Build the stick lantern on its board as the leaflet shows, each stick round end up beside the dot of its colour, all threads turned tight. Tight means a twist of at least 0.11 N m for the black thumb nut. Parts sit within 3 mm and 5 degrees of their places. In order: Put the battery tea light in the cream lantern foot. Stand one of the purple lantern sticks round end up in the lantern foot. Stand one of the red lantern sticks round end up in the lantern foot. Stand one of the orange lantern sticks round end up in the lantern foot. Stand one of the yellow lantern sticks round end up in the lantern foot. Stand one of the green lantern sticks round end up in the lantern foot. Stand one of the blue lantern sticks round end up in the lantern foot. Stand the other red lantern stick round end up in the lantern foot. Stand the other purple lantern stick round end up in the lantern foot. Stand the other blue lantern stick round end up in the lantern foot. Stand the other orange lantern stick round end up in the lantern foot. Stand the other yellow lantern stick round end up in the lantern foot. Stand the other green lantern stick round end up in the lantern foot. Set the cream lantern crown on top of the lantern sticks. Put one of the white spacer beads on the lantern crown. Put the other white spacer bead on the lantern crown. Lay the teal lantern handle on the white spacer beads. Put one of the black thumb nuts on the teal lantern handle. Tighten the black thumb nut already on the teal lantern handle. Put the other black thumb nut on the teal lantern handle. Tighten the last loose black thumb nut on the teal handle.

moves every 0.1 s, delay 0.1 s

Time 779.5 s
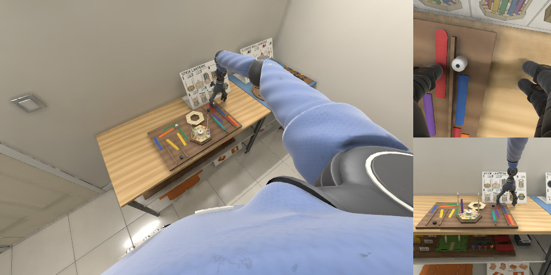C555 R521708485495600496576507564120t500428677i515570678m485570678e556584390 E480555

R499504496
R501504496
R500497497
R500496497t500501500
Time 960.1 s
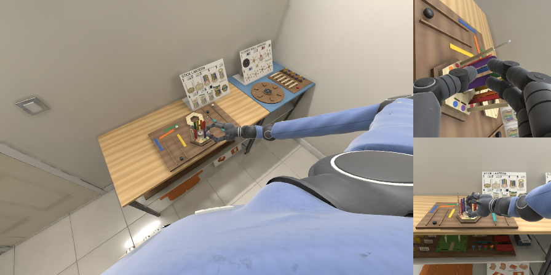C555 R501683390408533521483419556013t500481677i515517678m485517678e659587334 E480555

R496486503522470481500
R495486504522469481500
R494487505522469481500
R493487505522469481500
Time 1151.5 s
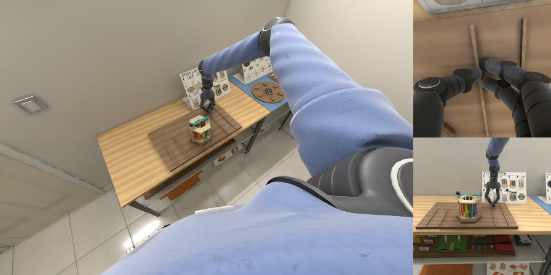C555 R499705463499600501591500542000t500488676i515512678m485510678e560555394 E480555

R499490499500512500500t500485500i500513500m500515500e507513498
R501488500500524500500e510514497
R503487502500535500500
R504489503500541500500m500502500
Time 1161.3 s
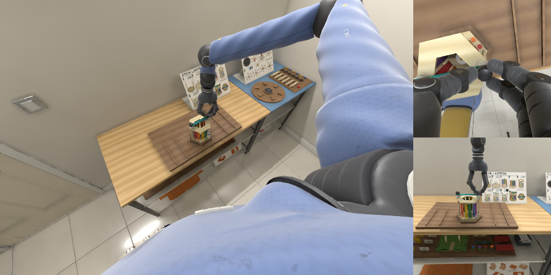C555 R498667413499600501598501521012t500483676i515517678m485517678e595537387 E480555

R500499500500547500500e502510500
R500499500500548500500
R500498500500548500500
R500499500500547500500
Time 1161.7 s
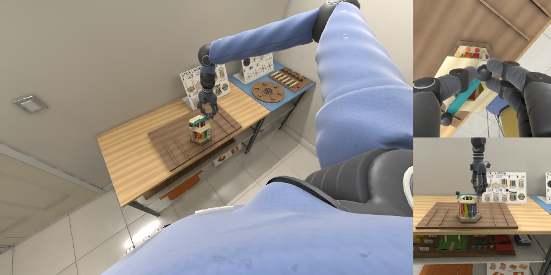C555 R498667413499600501587501451012t500482676i515516678m485517677e596541387 E480555

R500499499500547500500e502510500
R500498499500547500500
R500499499500547500500
R501499499500547500500
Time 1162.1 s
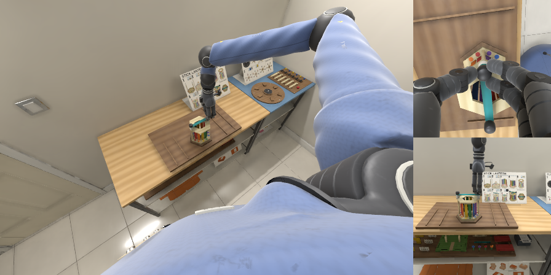C555 R499670414499600501533501406012t500482676i515516677m485516677e598548386 E480555

R500498498500547500500t500507498i500496499m500496499e503509499
R500498498500547500500
R500498498500547500500
R500498498500547500500
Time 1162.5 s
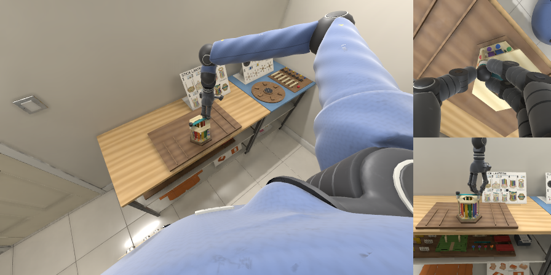C555 R500667414499600501463501407012t500481676i515516678m485516677e599549386 E480555

R500499497500548500500
R501499497500547500500e502507499
R500498497500547501500
R499499497500547501500e502508499
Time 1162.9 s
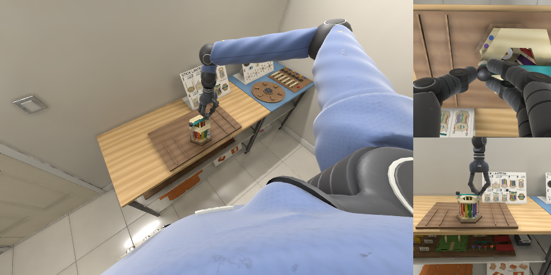C555 R500668413500600501411500455012t500482676i515516678m485517678e600554385 E480555

R500499497500547500500
R499498497500547500500
R499498497500547500500e502506499
R499499497500547500500
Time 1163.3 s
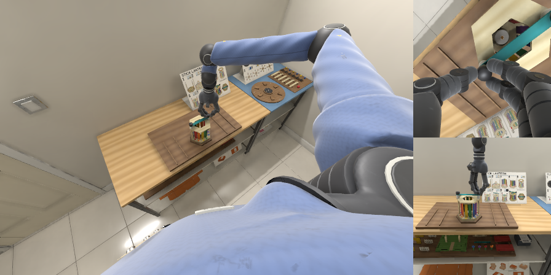C555 R500667413499600501403499525012t500482676i515516678m485517678e601557385 E480555

R498499497500547500500
R498499497500547501500
R498498497500547501500e501506499
R498499497500544500500
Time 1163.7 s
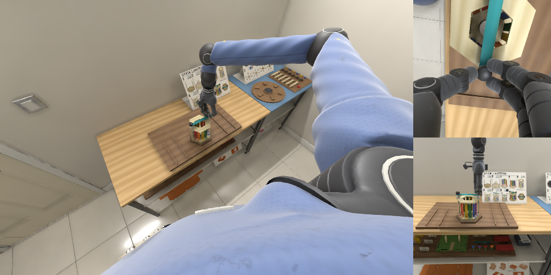C555 R500667412499600501444499583012t500482676i515516678m485517678e602560385 E480555

R498499498500528500500
Ri500494498m500494498
hold
hold
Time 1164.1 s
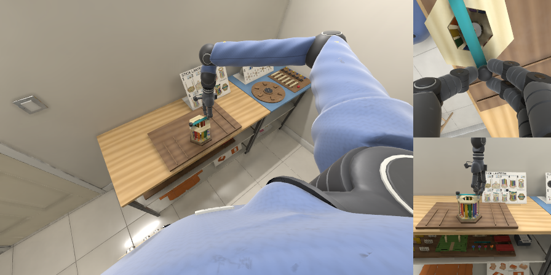C555 R500667412499600501483499599012t500483676i515516678m485517678e602561384 E480555

Rt500503499i500497499m500497499
Rt500501500i500499500m500500501
Rt500498500i500502500m500502500
Rt500497500i500503500m500503500
Rt500496500i500504500m500504500
Rt500495500i500505500m500505500
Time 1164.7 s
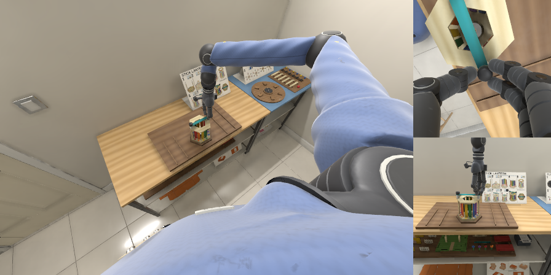C555 R500667412499600501483499598017t500480676i515519678m485520678e602561385 E480555

Rt500496500
Rt500497500m500501500
hold
hold
R500498499500490500500
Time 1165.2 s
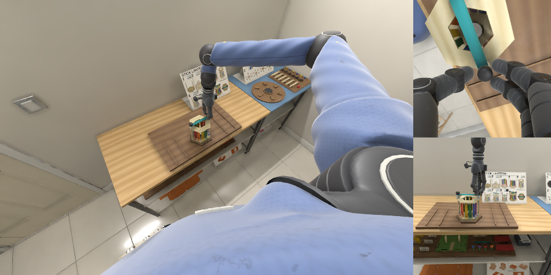C555 R500667412499600501483499598025t500476677i515523678m485524678e602561385 E480555

R501497499500471500500
R501496499500458500500e499493501
R500497499500454499500e499492501
R499498500501453500500
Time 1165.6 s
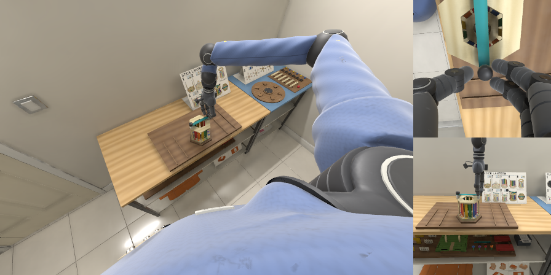C555 R500667412499600501447499585025t500475677i515523678m485523678e602559385 E480555

R500498500500453500500e501494500
R501498500500454499500
R499498500500454500500
R499499499500454500500e498495501
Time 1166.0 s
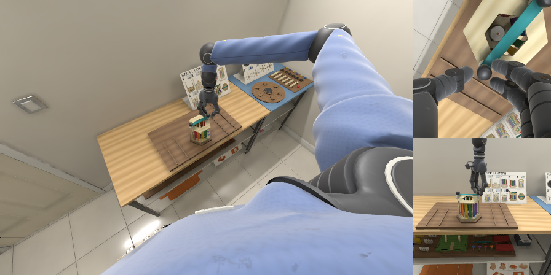C555 R500666413499600501405499530025t500475677i515523678m485523678e601556385 E480555

R499498500501454500500
R499498500501453500500e497492502
R499499499500453499500
R498498500500454500500
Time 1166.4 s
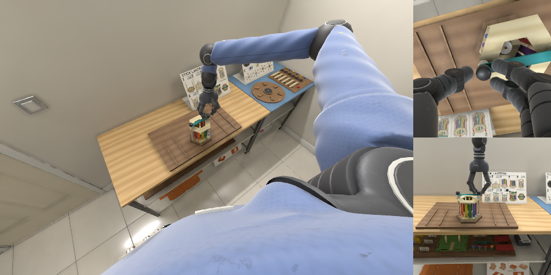C555 R500667413499600501408500460025t500475677i515523678m485523678e601553385 E480555

R498498500500454500500e498494501
R499499499500454499500
R498498499500453500500
R498498499500452500500e498492501
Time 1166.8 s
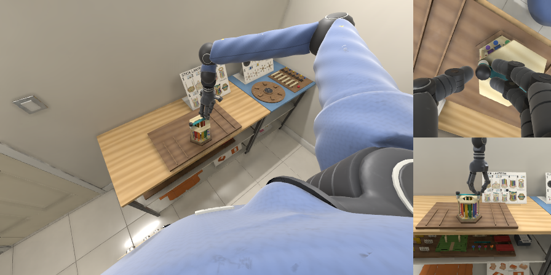C555 R500667414500600501456501410025t500475677i515523678m485523678e599550386 E480555

R499498499501452500500
R498498498501452500500
R498498498500451500500e496491501
R498499498500451499500
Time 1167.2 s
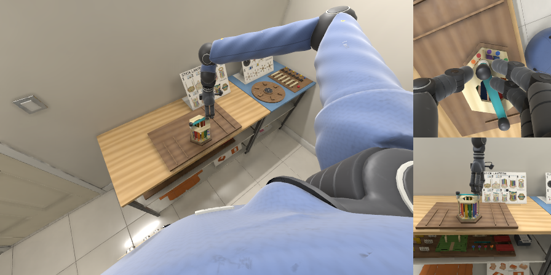C555 R499666414499600501527501404025t500475677i515523678m485523678e598546386 E480555

R498499497500451500500
R498498497500451500500e499492500
R499498498500452500500
R499498498500452500500
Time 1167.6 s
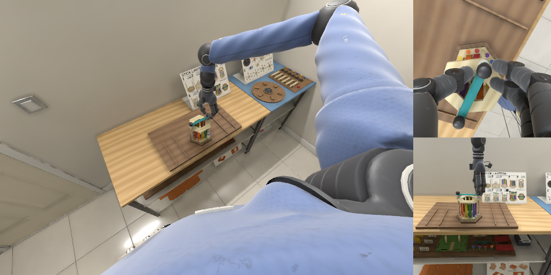C555 R498666413499600501586501449025t500475677i515523678m485523678e596541387 E480555

R500498497500451500500e496490501
R500499497500451500500
R500499497501452500500
R500500497501452500500e496493500
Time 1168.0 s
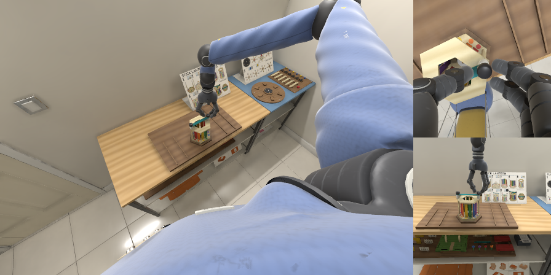C555 R498668413499600501598501520025t500475677i515523678m485523678e595538387 E480555

R500499498500451500500
R500500498500461500500t500505500i500494500m500494500
R500499498500480500500
Rt500505500i500494500m500494500
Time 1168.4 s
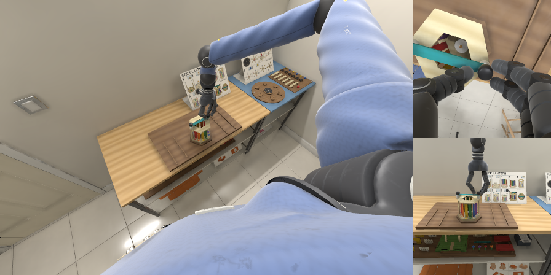C555 R499668412499600501563500578024t500476677i515523678m485522678e593534387 E480555

Rt500505500i500499500m500494500
Rt500505500i500500499m500499499
Rt500505500
Rt500501499i500495498m500496498
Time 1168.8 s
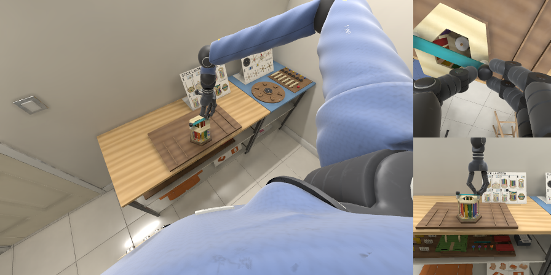C555 R499668412499600501559500581014t500483677i515520679m485518679e593533387 E480555

Rt500503498i500492498m500492498
Rt500506497i500490497m500490497
Ri500492498
R499498499500509500500t500507497m500493498
R499498499500528500500e501506500
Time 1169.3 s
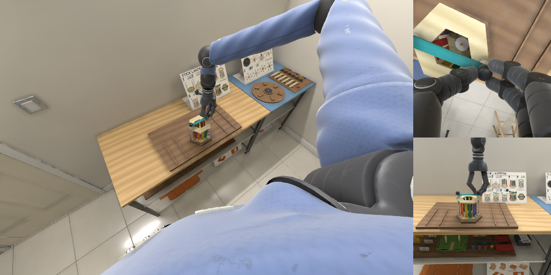C555 R499668412499600501561500580012t500483676i515518678m485517678e593533387 E480555

R498499499500542500500i500494498
R498498500500547500500
R499498500500547500500
R499499500500547500500e503511500
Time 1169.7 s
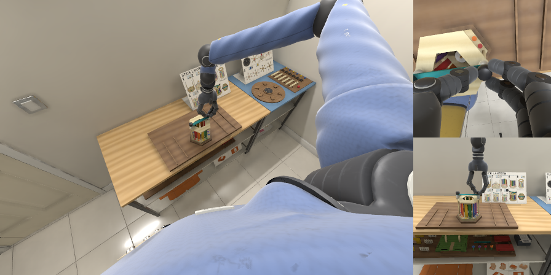C555 R498667413499600501596501529012t500483676i515518678m485516678e595536387 E480555

R499498500500547500500
R499498499500548500500
R500499499500547500500e504511499
R500499500500547500500
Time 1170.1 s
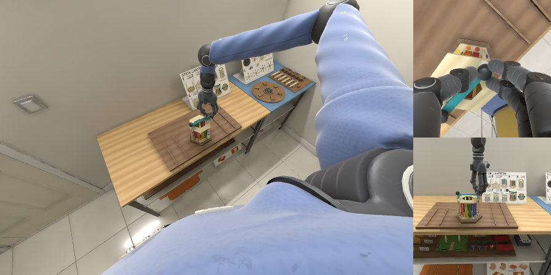C555 R498667413499600501591501458012t500482676i515518678m485516678e596541387 E480555

R500498500500547500500
R500498499500547500500
R501499499500547499500e501510500
R501498499500547500500
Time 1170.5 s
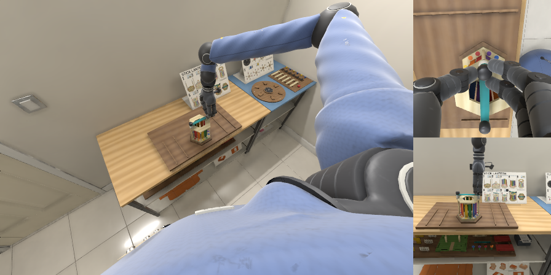C555 R499666414499600501541501409012t500482676i515517678m485516678e598544386 E480555

R500498498500547500500e504509500
R501499498500548500500
R501499499500548500500
R501499498500547500500e503509499
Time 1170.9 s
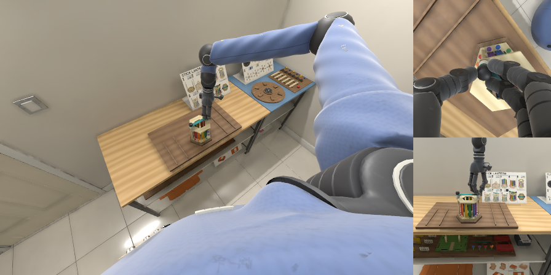C555 R499668414499600501470501405012t500482676i515517678m485516678e599550386 E480555

R500498497500547500500
R500498497500547500500
R501498497500547500500e502509499
R500499497500547500500
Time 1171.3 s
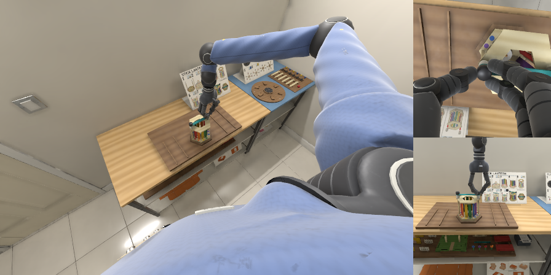C555 R500667413499600501415500448012t500482676i515517678m485516678e600552385 E480555

R499499497500547500500e502507499
R500499497500547500500
R500498497500547500500
R499498497500547500500e501508499
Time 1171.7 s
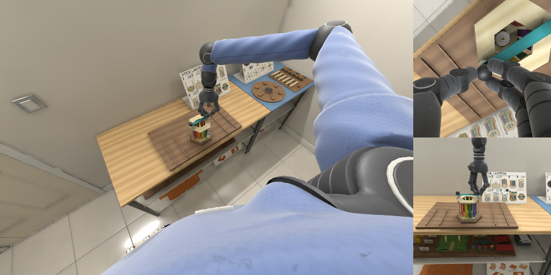C555 R500666413500600501401499517012t500482676i515517678m485516678e601555385 E480555

R498499497500547501500
R498499497500547501500
R499498497500547500500e501507499
R498499497500547500500
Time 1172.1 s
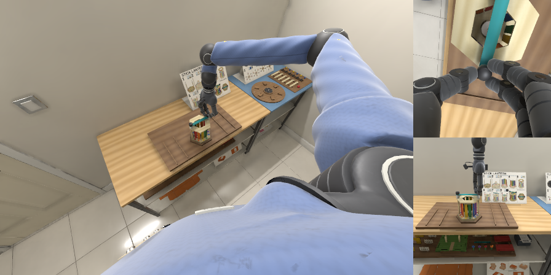C555 R500667412499600501437499578012t500482676i515517678m485516678e602559384 E480555

R498499498500537500500
R499499498500517500500
R499498498500504500500
R499498498
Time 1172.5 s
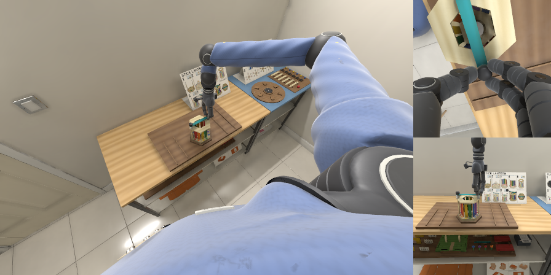C555 R500668412499600501475499597012t500482676i515517678m485516678e602562384 E480555

hold
Rt500504499i500498500m500497499
Rt500499500i500499500m500499500
Rt500498500i500501500m500501500
Rt500497500i500503500m500503500
Rt500496500i500504500m500504500
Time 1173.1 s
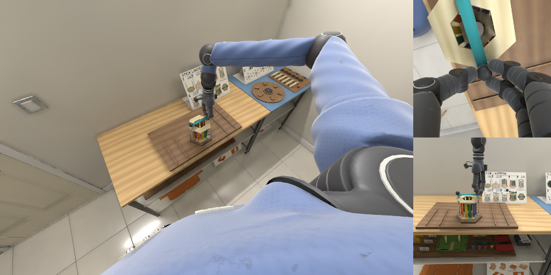C555 R500667412499600501475499597014t500481676i515518678m485517679e602562384 E480555

Rt500496500i500505500m500506500
Rt500497500m500505499
Rt500498500i500502500
Rm500501499
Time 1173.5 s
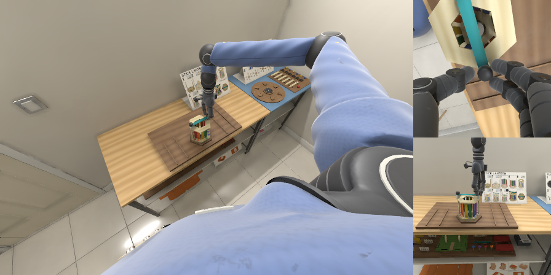C555 R500667412499600501475499597023t500477676i515523678m485523679e602562384 E480555

Rt500499500
R500498499500489500500m500499500
R500497499500470500500e501495500
R500496499501457500500
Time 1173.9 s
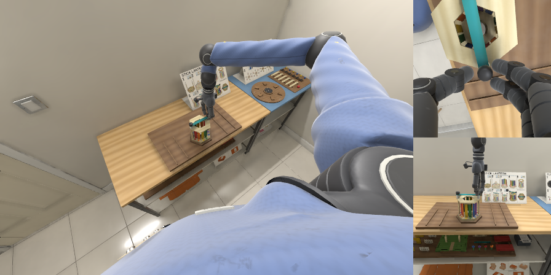C555 R500667412499600501463499593025t500476676i515524678m485524678e602562384 E480555

R500497500501453500500
R501499500500453499500e499493501
R500499500500453499500
R499498500500453500500
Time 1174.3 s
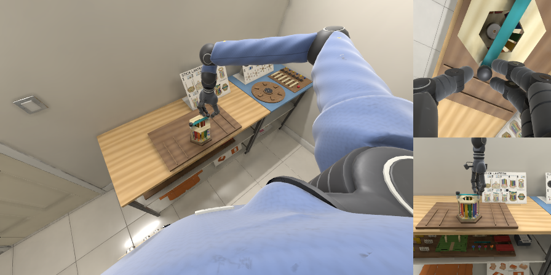C555 R500667413500600501411499546025t500475676i515524678m485523678e602558385 E480555

R500498500500453500500e501492500
R500498500500453500500
R499498500500453499500
R499499499500453499500
